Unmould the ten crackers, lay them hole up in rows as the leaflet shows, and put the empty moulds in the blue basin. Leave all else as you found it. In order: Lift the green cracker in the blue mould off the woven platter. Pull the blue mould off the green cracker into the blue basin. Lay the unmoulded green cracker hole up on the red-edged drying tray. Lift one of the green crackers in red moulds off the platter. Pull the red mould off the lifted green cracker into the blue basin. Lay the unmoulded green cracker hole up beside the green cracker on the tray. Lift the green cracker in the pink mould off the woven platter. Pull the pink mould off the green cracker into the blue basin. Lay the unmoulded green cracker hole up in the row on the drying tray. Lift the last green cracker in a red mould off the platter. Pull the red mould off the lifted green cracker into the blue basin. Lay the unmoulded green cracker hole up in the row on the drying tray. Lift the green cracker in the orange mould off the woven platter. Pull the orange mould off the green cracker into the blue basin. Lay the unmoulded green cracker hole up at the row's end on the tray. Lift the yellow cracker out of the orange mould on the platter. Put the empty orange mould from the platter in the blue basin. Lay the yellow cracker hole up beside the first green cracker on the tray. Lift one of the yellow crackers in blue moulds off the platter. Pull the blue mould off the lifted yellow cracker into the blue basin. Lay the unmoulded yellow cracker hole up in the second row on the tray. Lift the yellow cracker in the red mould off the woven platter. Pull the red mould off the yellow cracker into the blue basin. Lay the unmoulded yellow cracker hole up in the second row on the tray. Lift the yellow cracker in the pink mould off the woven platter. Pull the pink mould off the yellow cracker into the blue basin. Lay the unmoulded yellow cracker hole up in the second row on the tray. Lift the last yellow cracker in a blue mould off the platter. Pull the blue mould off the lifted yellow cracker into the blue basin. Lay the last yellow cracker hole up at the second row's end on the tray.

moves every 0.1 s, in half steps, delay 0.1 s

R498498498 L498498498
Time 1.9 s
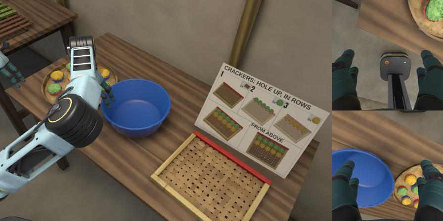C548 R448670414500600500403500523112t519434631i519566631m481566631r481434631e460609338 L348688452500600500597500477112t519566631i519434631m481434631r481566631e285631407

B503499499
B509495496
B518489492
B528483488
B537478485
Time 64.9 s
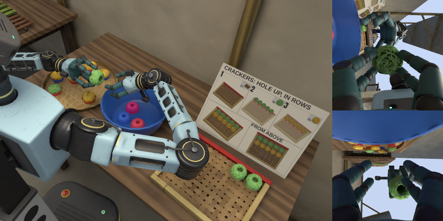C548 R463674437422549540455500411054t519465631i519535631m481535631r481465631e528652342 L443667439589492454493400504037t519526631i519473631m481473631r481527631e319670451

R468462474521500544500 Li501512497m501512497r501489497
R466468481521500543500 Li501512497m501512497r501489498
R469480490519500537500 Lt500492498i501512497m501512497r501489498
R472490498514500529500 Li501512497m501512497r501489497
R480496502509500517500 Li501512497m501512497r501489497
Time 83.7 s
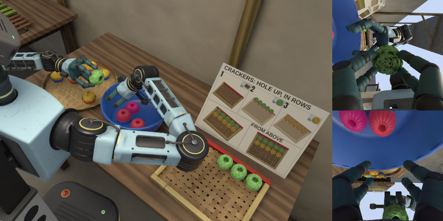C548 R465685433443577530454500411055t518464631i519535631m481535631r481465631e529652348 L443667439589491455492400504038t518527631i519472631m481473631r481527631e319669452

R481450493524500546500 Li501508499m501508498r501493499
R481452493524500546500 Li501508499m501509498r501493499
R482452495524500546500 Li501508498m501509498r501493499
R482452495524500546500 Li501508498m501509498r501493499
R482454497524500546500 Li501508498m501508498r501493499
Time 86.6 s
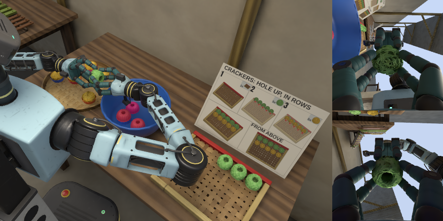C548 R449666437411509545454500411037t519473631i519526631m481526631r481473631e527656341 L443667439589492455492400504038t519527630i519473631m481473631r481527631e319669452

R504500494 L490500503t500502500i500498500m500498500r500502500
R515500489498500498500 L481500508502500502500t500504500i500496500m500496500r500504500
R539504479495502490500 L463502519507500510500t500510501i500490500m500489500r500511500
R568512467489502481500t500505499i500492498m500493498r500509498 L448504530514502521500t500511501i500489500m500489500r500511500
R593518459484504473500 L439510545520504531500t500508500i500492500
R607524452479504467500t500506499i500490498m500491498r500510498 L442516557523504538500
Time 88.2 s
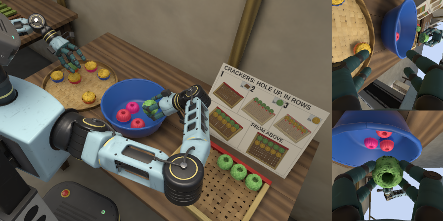C548 R504680414437568537446496416037t519473630i519527631m481526631r481474631e521634319 L418680472568562460550421464063t519540631i519460631m481460631r481540631e315649455

R617530451475506460500 L459530573527504542500e538474523
R617530451475506460500 L459530571527504542500e538472523
R617532451475506460500 L459530571527504542500
R617532451475506462500 L459530571527506542500
R617530451475506462500 L459530571527506542500
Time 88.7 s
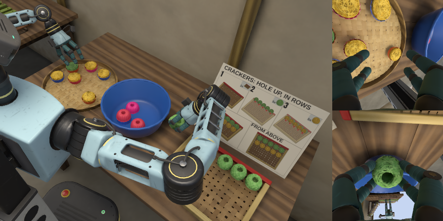C548 R529687403459588525442496419037t519473630i519527631m481526631r481474631e521633319 L409687488545585473569448450063t519540631i519460631m481460631r481540631e322644459

R617530453475506460500 L461532571527506542500
R613534453475504460500 L461542571529506542500
R607540456475504460500 L459558569529506542500
R589546463477504464500 L463568561525506540500
R560550475480504469500 L468570549521504533500
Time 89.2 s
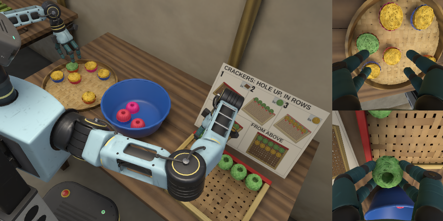C548 R553695393485598510438498421037t519473630i519527631m481526631r481474631e522634322 L400695504516598490578481440063t519540631i519460631m481460631r481540631e331641463

R531544486486504477500 L479556534516504523500
L487534517
hold
Rt500505499i501491498m501492498r501508498
Ri501491498m501492498r501508498
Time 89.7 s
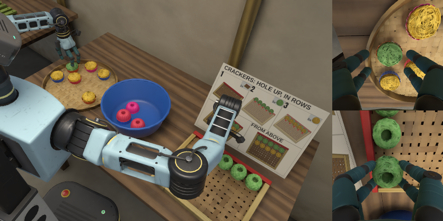C548 R562702390500600500436500423037t519473630i519527631m481526631r481474631e523636324 L396705512500600500578500438063t519540631i519460631m481460631r481540631e336643464

Ri501491498m501492498r501508498
Ri501491498m501492498r501508498
hold
R498506500 L500508498t500495500i500505500m500505500r500495500
R500518500 L500524496
R500534500 L500538496t500495500i500505500m500505500r500495500
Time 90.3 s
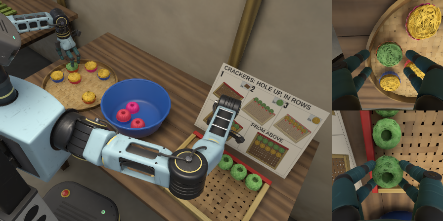C548 R562703390500600500436500423038t519473630i519527631m481526631r481474631e524637324 L396707512500600500578500437057t519536631i519463631m481463631r481537631e336644464

R500546498 L500544496t500495500i500505500m500505500r500495500
R498546498 L500538498t500495500i500505500m500505500r500495500
R496536498 L498524498t500495500i500505500m500505500r500495500
R496522498 Lt500495500i500505500m500505500r500495500
R498514498 Lt500495500i500505500m500505500r500495500
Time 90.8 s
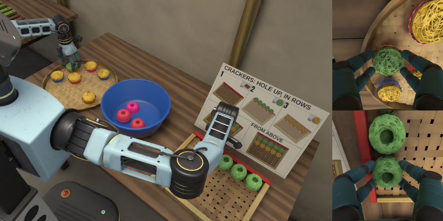C548 R562712390500600500436500423038t519473630i519527631m481526631r481474631e524639325 L396714512500600500578500437045t519530631i519469631m481469631r481531631e337646464

R498510498 Lt500499500i500501500m500505500r500499500
R498508500 Lt500499499i500504499m500503499r500497499
R498506500 Lt500495499i500509498m500508498r500491498
Lt500491498i500514497m500513497r500486497
Li500514497m500513497r500486497
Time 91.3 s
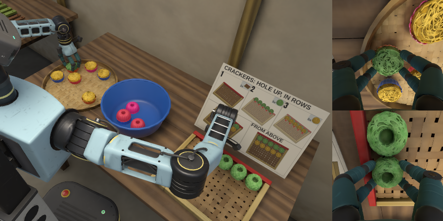C548 R562714390500600500436500423038t519473630i519527631m481526631r481474631e524639326 L396714511500600500578500437040t519528631i519471631m481472631r481530631e337646464

Lm500513497r500486497
hold
Ri501491498m501492498r501508498
Rt500504500i501493499m501494499r501506499 L498496500
R498498498t500501500i500498500m500498500r500502500 L498484500500498498500
R498494498t500499500i500501500m500501500r500499500 L500466498498498496500
R498486498t500497500i500503500m500503500r500497500 L501438492491498487500
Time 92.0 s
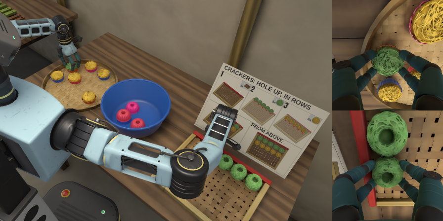C548 R562714390500600500436500423039t519472631i519527631m481527631r481473631e524639326 L396713512500600500578500438038t519527630i519472631m481472631r481529631e336646464

R498474498502500504500t500495500i500505500m500505500r500495500 L507416483486498477500
R490448501507498512500t500491500i500509500m500509500r500491500 L516412471479498467500
R476428506511496519500t500494500i500507500m500507500r500493500 L523420456477496464500
R449424518518496527500e498490494 L530436444475496462500e467492488
R420434530523496534500e493484486 L535446435475496462500
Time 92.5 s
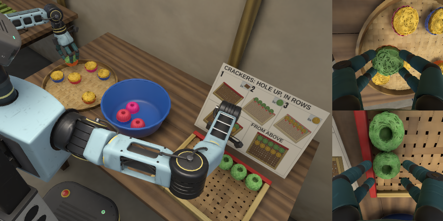C548 R561707391495600503437499422055t519464631i519535631m481534631r481465631e524637324 L399698507516598490578481440038t519527630i519472631m481472631r481529631e331643463

R397446538525494538500e491486483 L539456429475496462500
R385454543525494538500 L541462427475496460500
R381458545525494538500 L540468423473496460500
R379458545525494540500 L540468423473496460500
R379458545525494540500 L540468423473496460500
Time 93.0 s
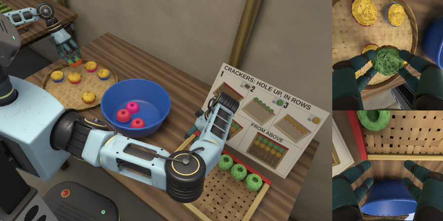C548 R541695399471594519440497420056t519464631i519536631m481536631r481464631e522634321 L408688493543587475570451448038t519527630i519472631m481472631r481529631e323644460

R379460545525494540500 L540468423473496460500
R379460543525496540500 L542468423475496460500
R379460545525496540500 L542468421475496460500
R379460545525496540500 L542470421475496460500
R379460545525494540500 L542470421473496460500
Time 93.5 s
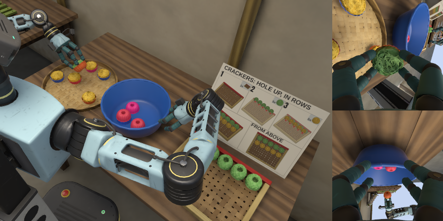C548 R515687409446578533444496417056t519464631i519536631m481536631r481464631e521633319 L417681476565566462554425461038t519527630i519472631m481472631r481529631e317648456

R379460545525494540500 L542470423473496460500
R379460545525494540500 L542470423473496462500
R377460545525494540500 L542470421475496462500
R377462545525496540500 L544472420475496460500
R377462545527496540500 L544470420475494460500
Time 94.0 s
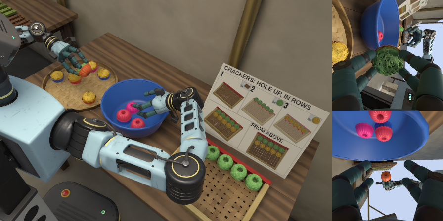C548 R490678419426553541449496414056t519464631i519536631m481536631r481464631e522636321 L427674460580538455531408478038t519527630i519472631m481472631r481529631e313653453

R379462545527496540500 L544472422473494460500
R379462545525494538500 L549474426475494460500
R381462545525496538500 L553480432475496462500
R397466540521496533500 L552486446479496467500
R420474532516498527500 L545490462482498473500
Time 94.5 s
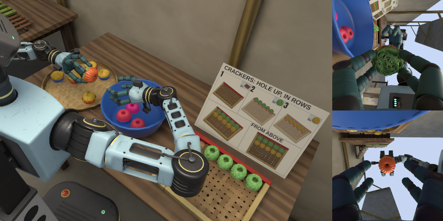C548 R465669429414523545453499411056t519464631i519536631m481536631r481464631e526645330 L437668444588506454504400496038t519527630i519472631m481472631r481529631e314663451

R451482520 L531494480
R475492508505500508500 Le514516501
hold
L498500496
hold
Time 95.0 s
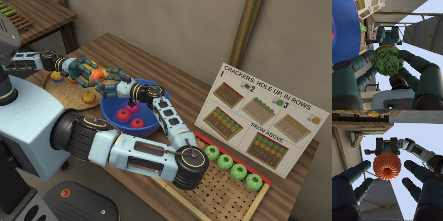C548 R455666434411509545455500411057t519464631i519536631m481536631r481464631e527652336 L443667440589492455493400504038t519527630i519472631m481472631r481529631e319670451

L498500498
hold
R486500505t500505500i500495500m500495500r500505500
R467502517
R459502519t500505500i500495500m500495500r500505500
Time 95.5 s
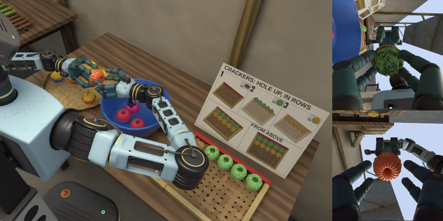C548 R454666434411509545455500411052t519466631i519535631m481534631r481466631e527652337 L443667439589492455493400504038t519527630i519472631m481472631r481529631e319670451

R469500514t500505500i500495500m500495500r500505500
Rt500505500i500495500m500495500r500505500
R494498500502500500500t499500500i500499500m500499500r500501500
Rt500503500i500494499m500494499r500505499
Rt500507499i500489498m500489498r500510498
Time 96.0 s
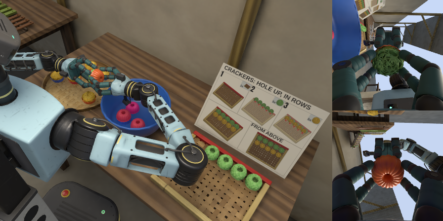C548 R449666437411509545455500411046t519469631i519531631m481531631r481469631e527655341 L443667440589492455493400504038t519527630i519472631m481472631r481529631e319670451

Rt500509498i500486497m500486497r500514497
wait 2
R500498496
R508498493
R523498486500500498500
R539498479498500496500
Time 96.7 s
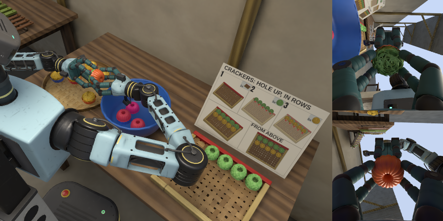C548 R450666436411509545455500411043t519471630i519530631m481530631r481471631e527655341 L443667440589492454493400504038t519527630i519472631m481472631r481529631e319670451

R546504476493500486500
R544512479488500477500
R539518485483500467500
R535522487481500463500
R531526490479500459500
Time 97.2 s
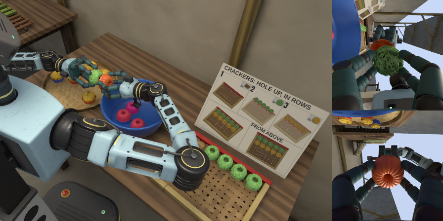C548 R459668432414524544454500411043t519471630i519530631m481530631r481471631e527649335 L443667439589492454493400504038t519527630i519472631m481472631r481529631e319670451

R531528492479498457500
R529528492479500457500
R529528492479500457500
R529528492479500457500
R529526492479500457500
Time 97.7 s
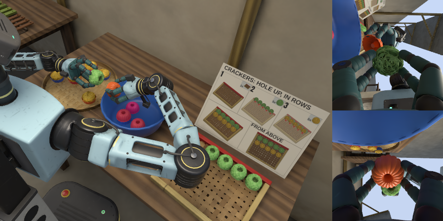C548 R466675430425555538455500411043t519471630i519530631m481530631r481471631e527647335 L443667440589492454493400504038t519527630i519472631m481472631r481529631e319670451

R530528494479500457500
R528528494481500457500
R528528494481500457500
R527528492479500457500e505500544
R527528492479500457500e504500548
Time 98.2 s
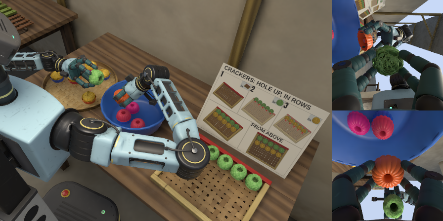C548 R473682429446579528455500411043t519471630i519530631m481530631r481471631e528649342 L443667440589492455493400504038t519527630i519472631m481472631r481529631e319670451

R527528492479500457500e502506550
R527528492479500457500e500510552
R527530492479500457500e498512554
R528542494479500457500e498510552
R528558494481500457500
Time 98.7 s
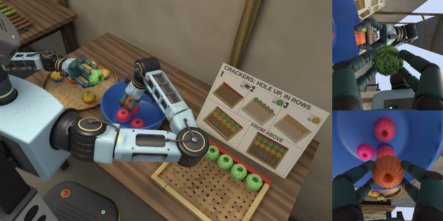C548 R480689427472595514455500411043t519471630i519530631m481530631r481471631e529650352 L443667440589492455493400504038t519527630i519472631m481472631r481529631e319670451

R526586494481500459500
R523606492483500463500
R515608493486500473500
R510594493491500483500
R504564496
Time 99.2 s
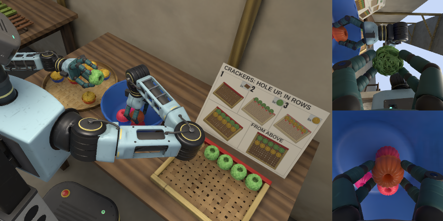C548 R485708426497600501454499411043t519471630i519530631m481530631r481471631e527655360 L443667440589492455493400504038t519527630i519472631m481472631r481529631e319670451

R502536498
R498516498
R498506498
hold
hold
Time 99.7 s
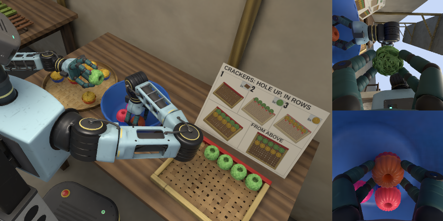C548 R486714426500600500454499411043t519471630i519530631m481530631r481471631e527658361 L443667440589492455493400504038t519527630i519472631m481472631r481529631e319670451

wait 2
Rt500504500i500493499m500493499r500506499
R498494498t500499500i500501500m500501500r500499500
R498484498t500498500i500502500m500502500r500498500
R498472498502500500500t500496500i500504500m500504500r500496500
R498450500505500508500t500496500i500504500m500504500r500496500
R496432500509500515500r500496500
